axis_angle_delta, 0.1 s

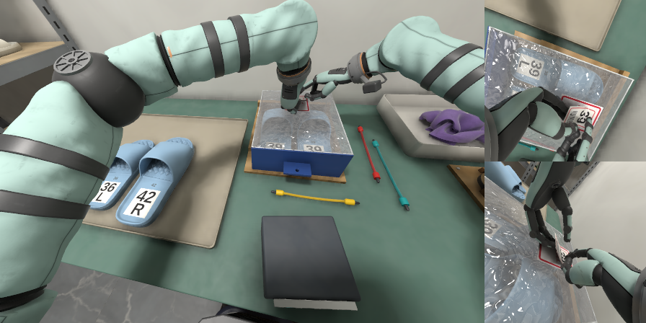R 732 -93 923, 9 18 -98, 48 85 20, 0, tips 27 66 80, 25 94 101, 4 33 54. L 701 -36 959, 83 -36 -43, 42 -10 90, 14, tips 13 -27 105, 18 -54 106, 4 -53 106. Base. Head 11 30. Camera 258 17 1189, 63 17 -76, 19 -98 -7

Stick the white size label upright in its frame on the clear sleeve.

right position: 0.0 -0.1 -0.5; rotation: -0.95 0.30 0.05 1.2; thumb: 0.0 0.0 -0.1; index: -0.1 -1.2 0.4; middle: 0.0 0.0 0.0
left position: -0.2 0.0 0.1; rotation: -0.25 0.81 -0.52 0.2; gripper: 1.2; thumb: 0.0 0.0 0.0; index: 0.0 0.3 -0.1; middle: 0.0 0.2 -0.1
base: 0.0 0.0 0.0
